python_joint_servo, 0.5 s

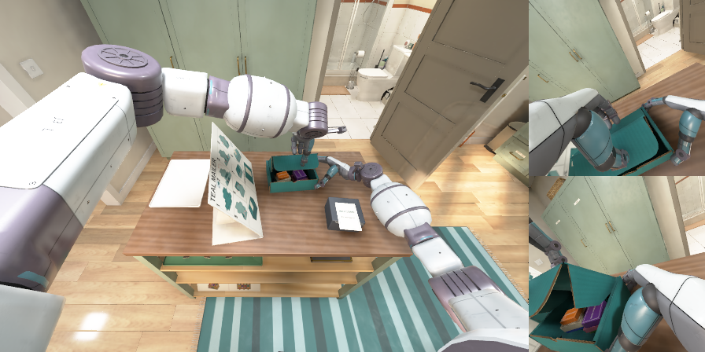R joints 32 35 -23 73 101 -49 -1, 740 -228 886, -7 86 -50, 100 8 -1, 119, tips 21 -21 146, 30 142 146, 5 141 148. L joints 101 10 -110 89 58 -71 97, 710 -150 1024, -5 -1 -100, -99 -12 5, 56, tips 21 -20 153, 30 -95 154, 5 -96 155. Torso joints 567. Base. Head 0 47. Camera 110 0 1546, 68 0 -73, 0 -100 0
right.servo_j([0.561, 0.616, -0.410, 1.265, 1.767, -0.851, -0.013])
right.gripper.move(0.119)
right.move_thumb(0.021, -0.021, 0.146)
right.move_index(0.030, 0.142, 0.146)
right.move_middle(0.005, 0.141, 0.148)
left.servo_j([1.758, 0.171, -1.919, 1.557, 1.005, -1.248, 1.697])
left.gripper.move(0.056)
left.move_thumb(0.021, -0.020, 0.153)
left.move_index(0.030, -0.095, 0.154)
left.move_middle(0.005, -0.096, 0.155)
torso.move(0.567)
base.move(0.000, 0.000, 0.000)
head.move(0.001, 0.821)

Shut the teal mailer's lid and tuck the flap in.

right.servo_j([0.562, 0.616, -0.412, 1.266, 1.764, -0.850, -0.008])
right.move_thumb(0.023, -0.013, 0.149)
right.move_index(0.030, 0.138, 0.148)
right.move_middle(0.005, 0.137, 0.149)
left.servo_j([1.734, 0.134, -2.036, 1.651, 0.675, -1.317, 1.959])
left.gripper.move(0.054)
left.move_thumb(0.022, -0.021, 0.153)
left.move_middle(0.005, -0.095, 0.155)
